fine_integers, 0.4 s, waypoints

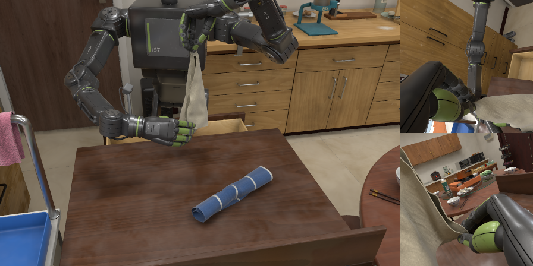R 519 124 940, -60 69 -41, 63 72 30, 0, tips 14 41 125, 21 52 126, 4 47 126, -12 47 122, -28 49 109. L 464 124 1165, 24 -30 -93, 47 87 -16, 0, tips 14 -38 125, 21 -51 126, 4 -47 126, -13 -47 122, -28 -49 110. Base. Camera 1407 209 1496, -84 -5 -54, -7 100 1
51933,12402,93957,-5412,-19987,-7540,0,1379,4145,12493,2072,5235,12611,422,4678,12557,-1242,4680,12186,-2767,4894,10948,46385,12356,116485,6581,27378,-3395,0,1399,-3845,12544,2130,-5059,12574,433,-4672,12555,-1285,-4685,12161,-2781,-4913,10956,0,0,0

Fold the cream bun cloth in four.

53223,8463,94565,-6715,-20589,-7683,0,1608,5389,12079,1997,4399,12303,455,4465,12489,-1242,4672,12186,-2774,4946,10949,48416,11634,116480,6041,27352,-3810,0,1628,-5331,12060,2029,-4276,12334,407,-4446,12431,-1284,-4679,12162,-2771,-4909,10957,2,-2,-4
